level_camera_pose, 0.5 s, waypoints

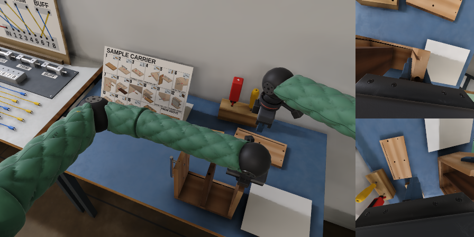R 286 699 549, 0 100 0, -38 0 -93, 0. L 214 771 395, 10 97 24, 93 0 -37, 16. Base. Camera 931, 0 76 65, 100 0 0
R571675387500600500462500407000 L553693349510597524593500463016 B500500500

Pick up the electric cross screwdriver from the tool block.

R570672399500600500464500407040 L553694348509597524593500463031
